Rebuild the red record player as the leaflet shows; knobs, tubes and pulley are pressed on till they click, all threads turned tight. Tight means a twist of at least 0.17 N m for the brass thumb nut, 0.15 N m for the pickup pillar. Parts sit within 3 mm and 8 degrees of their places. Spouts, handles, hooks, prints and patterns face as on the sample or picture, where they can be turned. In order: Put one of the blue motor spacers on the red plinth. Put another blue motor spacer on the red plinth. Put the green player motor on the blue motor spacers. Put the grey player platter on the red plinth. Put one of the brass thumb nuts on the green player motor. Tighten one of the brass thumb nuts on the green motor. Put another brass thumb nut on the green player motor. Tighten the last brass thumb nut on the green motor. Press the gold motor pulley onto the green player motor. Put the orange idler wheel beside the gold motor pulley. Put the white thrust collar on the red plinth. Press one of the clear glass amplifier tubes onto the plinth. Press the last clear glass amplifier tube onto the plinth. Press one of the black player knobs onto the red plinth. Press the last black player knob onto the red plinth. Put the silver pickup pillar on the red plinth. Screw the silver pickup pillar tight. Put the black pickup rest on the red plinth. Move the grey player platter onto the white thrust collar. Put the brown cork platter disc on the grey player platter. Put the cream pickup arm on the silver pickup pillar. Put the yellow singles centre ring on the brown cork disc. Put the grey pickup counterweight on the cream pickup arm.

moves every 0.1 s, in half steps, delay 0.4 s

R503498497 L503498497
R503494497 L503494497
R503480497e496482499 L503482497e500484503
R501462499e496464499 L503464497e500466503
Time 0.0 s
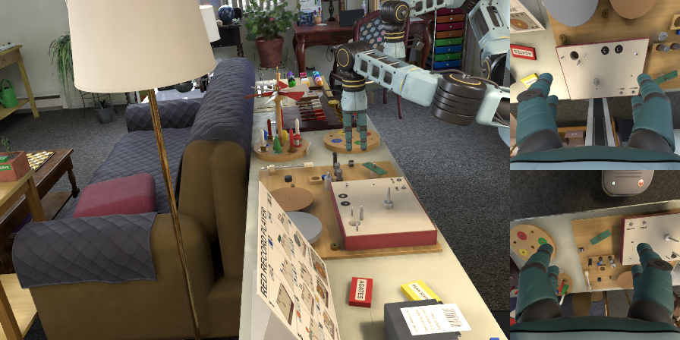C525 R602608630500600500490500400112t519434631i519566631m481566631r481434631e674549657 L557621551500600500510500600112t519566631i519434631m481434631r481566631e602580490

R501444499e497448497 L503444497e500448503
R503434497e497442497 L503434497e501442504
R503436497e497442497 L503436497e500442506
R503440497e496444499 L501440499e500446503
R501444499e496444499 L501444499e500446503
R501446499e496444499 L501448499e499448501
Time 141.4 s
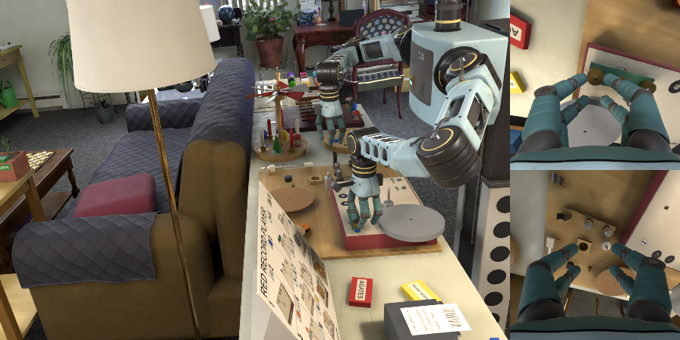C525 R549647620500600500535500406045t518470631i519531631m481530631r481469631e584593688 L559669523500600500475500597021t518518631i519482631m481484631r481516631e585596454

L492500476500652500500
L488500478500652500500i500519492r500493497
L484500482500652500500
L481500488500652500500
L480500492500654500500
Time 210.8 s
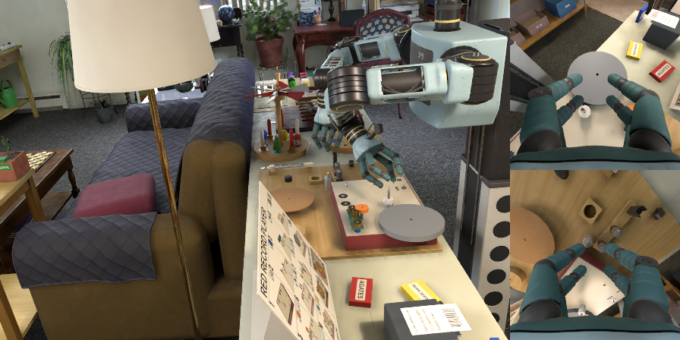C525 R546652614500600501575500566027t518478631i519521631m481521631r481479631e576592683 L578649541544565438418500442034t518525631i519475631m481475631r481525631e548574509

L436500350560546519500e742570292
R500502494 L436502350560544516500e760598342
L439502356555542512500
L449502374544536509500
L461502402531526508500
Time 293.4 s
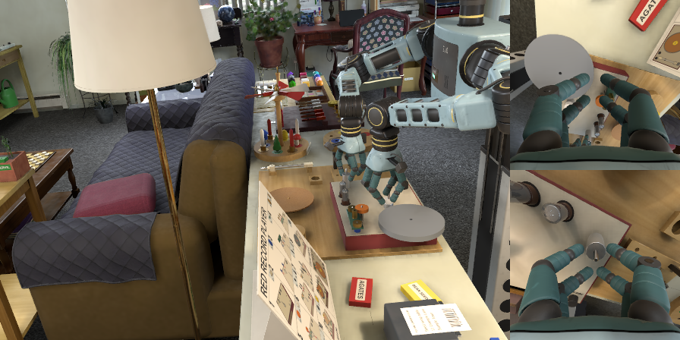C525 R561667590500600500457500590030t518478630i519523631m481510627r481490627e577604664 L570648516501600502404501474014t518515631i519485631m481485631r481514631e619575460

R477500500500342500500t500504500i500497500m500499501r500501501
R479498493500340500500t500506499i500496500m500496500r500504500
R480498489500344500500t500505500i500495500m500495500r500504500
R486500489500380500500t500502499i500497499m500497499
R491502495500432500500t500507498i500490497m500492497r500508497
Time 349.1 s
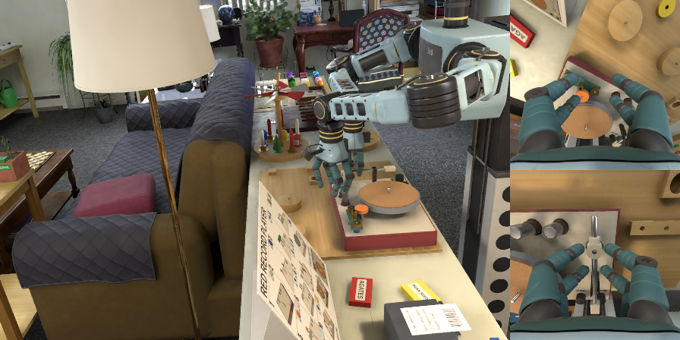C525 R561663588498600500501500600028t519477631i519522631m481518631r481481631e567604664 L540648534500600501450500587045t518531631i519470631m481469631r481531631e584575473

R501476501 L445532525507442490500
R499454513500496500500 L427540533511424488500
R498436540500484500500 L416548538514412488500
R497432575500470500500 L412550540518406490500
R497444610500454500500 L409552540520402491500
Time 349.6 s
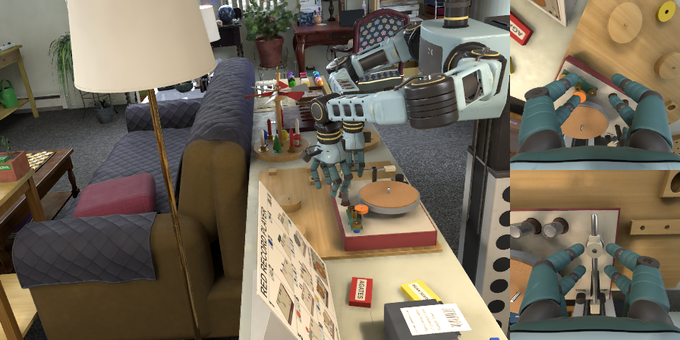C525 R562663587498600500501500600028t519478631i519523631m481522631r481478631e567604664 L538649535502600502444499583044t518530631i519470631m481470631r481530631e582576475

R497460636501444499500 L407552541521400495500
R496474649501438499500 L407552541521400498500
R496482651503438497500 L409552540523402502500e474536550
R497488647503438497500 L410552539523402505500
R497490633503444497500 L410552539520402508500
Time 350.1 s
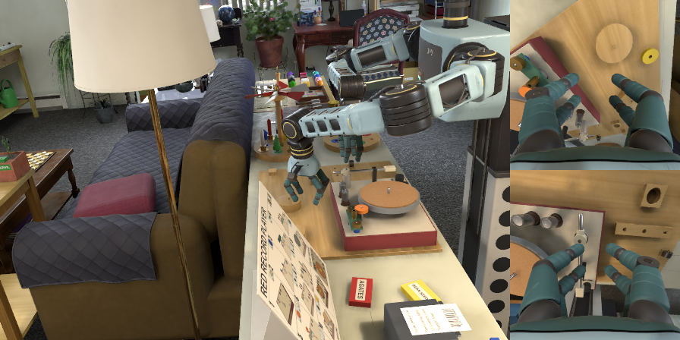C525 R561652597498600499488500599028t519478631i519523631m481522631r481478631e568598673 L521659542507599514408501538044t518530631i519470631m481470631r481530631e573582485

R498492606501456499500 L413552538519404510500
R499494574501470499500 L421546535517412511500
R499498541501482499500 L437538528514430511500
L457526519510450510500
hold
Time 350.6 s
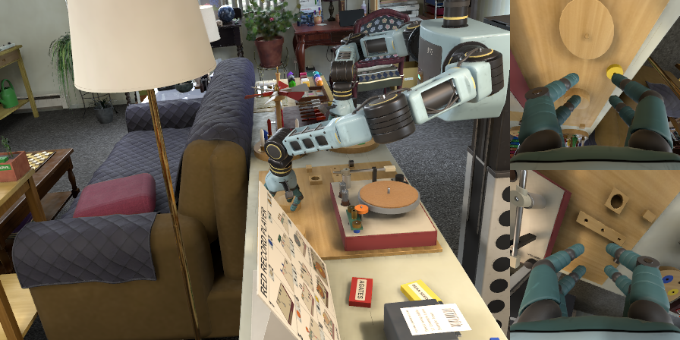C525 R560648626499600499448500585028t519478631i519523631m481522631r481478631e586590698 L502669551492595529404501471044t518530631i519470631m481470631r481530631e567590496

L492504503
L499500499500496503500
hold
hold
hold
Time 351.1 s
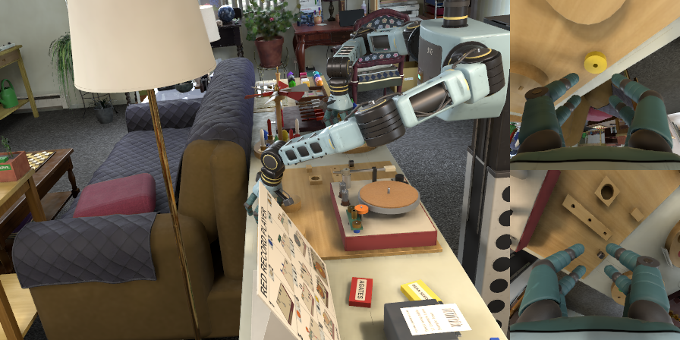C525 R559648636500600500436500577028t519478631i519523631m481522631r481478631e594587704 L489677556473592529428501431044t518530631i519470631m481470631r481530631e565595504

hold
R503498497
hold
hold
hold
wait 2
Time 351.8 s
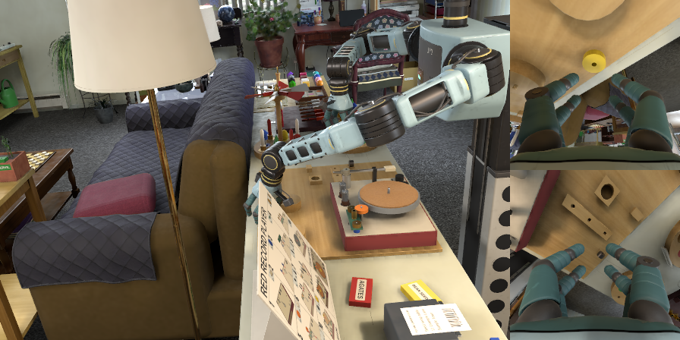C525 R559648636500600500436500577028t519478631i519523631m481522631r481478631e594587704 L489677556472592529429500430044t518530631i519470631m481470631r481530631e565595505

hold
L506514500
L506530500
L506540500501498501500
L504538501t500494500i500506500m500506500r500494500
L503528500t500498499i500503499m500503499r500497499
L503516500t500495499i500509498m500509498r500491498
Lt500495500i500505500m500505500r500495500
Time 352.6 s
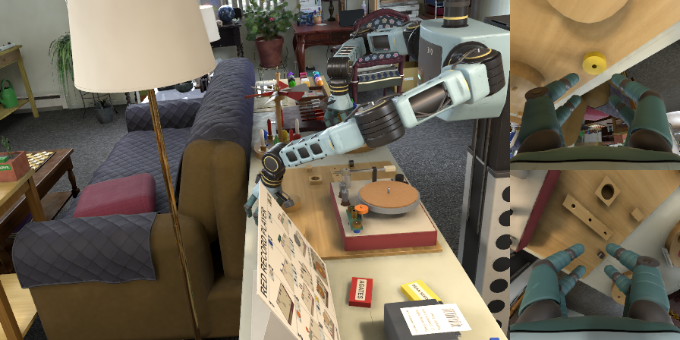C525 R559648635500600500436500577028t519478631i519523631m481522631r481478631e594587703 L489679556472592529429500430044t518530631i519470631m481470631r481530631e565596505

Lt500496501
Lt500502501i500498501m500503501r500497501
Lt500499500i500502500m500501500r500499500
Lt500495498i500508498m500506498r500494498
hold
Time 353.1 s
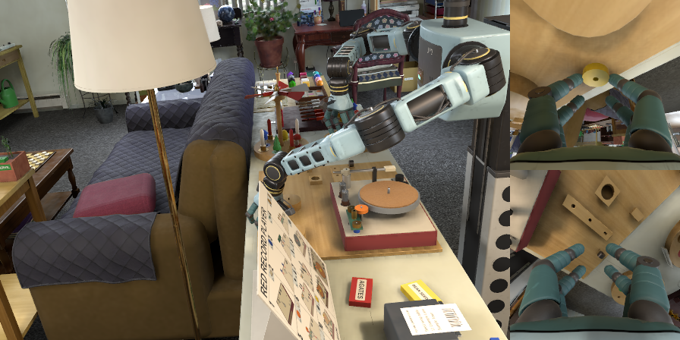C525 R559648635500600500436500577028t519478631i519523631m481522631r481478631e594587703 L489684557471591529429500429033t518526630i519476630m481476630r481524630e565600507

Lt500494498i500509497m500506498r500494498
Lt500495499i500510498
L508492497500504500500
L520476497500510500500m500502500
L545456496500524500500r500499500
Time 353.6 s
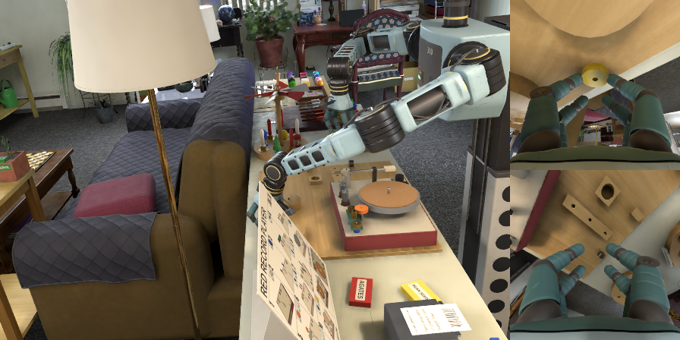C525 R559648635500600500436500577028t519478631i519523631m481522631r481478631e594587703 L489684557471591529429500429030t518523630i519477631m481483630r481517630e565600507

L579438493500542500500
R503498497 L610430492500558500500
L633430489500570500500
L644434489500576500500
L650438489501580499500
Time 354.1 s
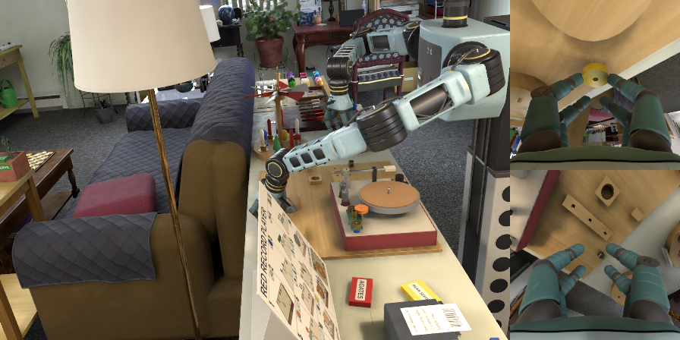C525 R559648635500600500436500577028t519478631i519523631m481522631r481478631e594587703 L493681556473591531424500435030t518523631i519477631m481486629r481514629e566598504

L651440490501582499500
L653444491500584497500e548472441
L651448493500584497500e544472451
L651450493500582497500
L646454493500580497500
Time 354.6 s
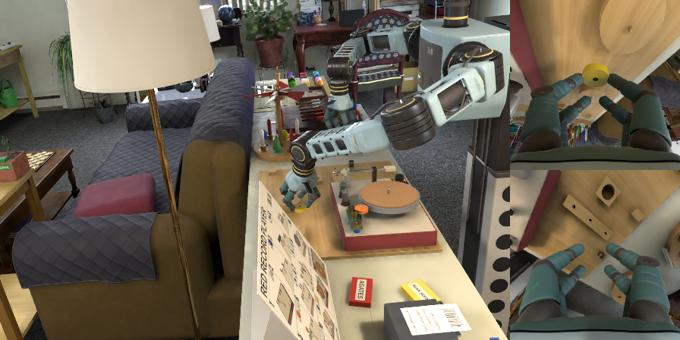C525 R559647635500600500436500577028t519478631i519523631m481522631r481478631e594587703 L520668554490591539403499477030t518523631i519478631m481487629r481514629e575589484

L643456493500576497500
L634460493500574497500
L630466495500570497500
L623474493500568497500
L616480495500562497500
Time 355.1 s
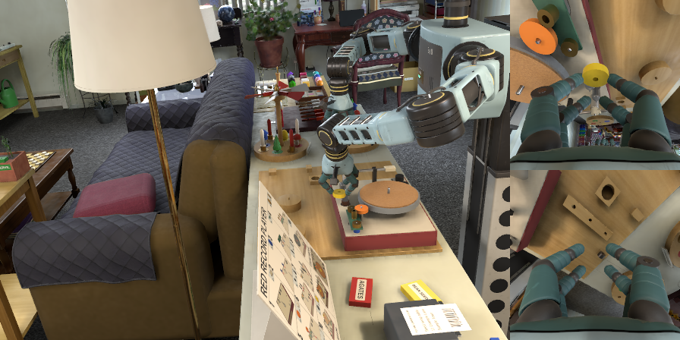C525 R559647635500600500436500577028t519478631i519523631m481522631r481478631e593587703 L547658553510592539404499528030t518523631i519478631m481487629r481514629e585584473

L599492495501554499500e506496497
L581506497501542499500
L554514499500530500500
L531512499t500495499i500508497m500499500r500501500
Lt500497500i500506498m500496501r500503501
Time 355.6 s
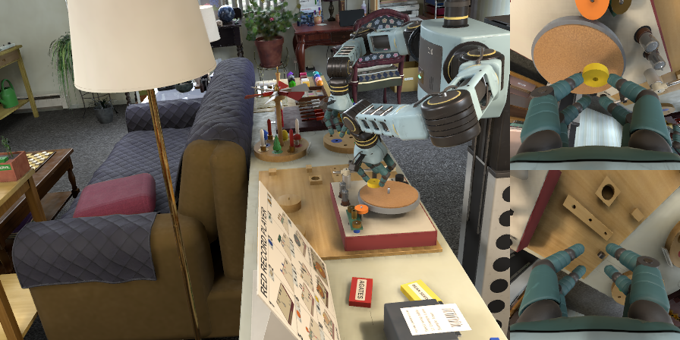C525 R559647635500600500436500577028t519478631i519523631m481522631r481478631e593587703 L575652551528592528430500572030t518523631i519478631m481487629r481514629e590583469

hold
hold
Lt500496499
hold
hold
